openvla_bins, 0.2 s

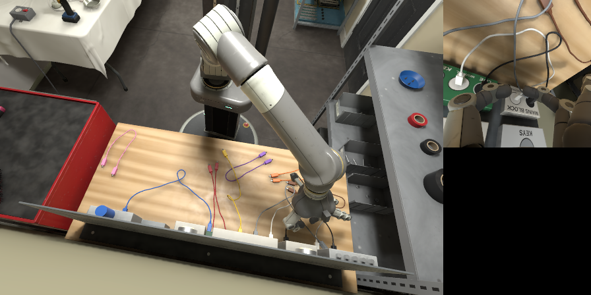R 273 246 706, 13 73 67, 95 -29 14, 19, tips 0 -22 158, 30 125 157, 0 20 160, -30 125 157. Base. Camera 1666, 3 -46 -89

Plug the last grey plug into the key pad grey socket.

129 132 133 128 125 123 33 128 128 128 128 128 128 128 128 128 128 128 128 128 128 128
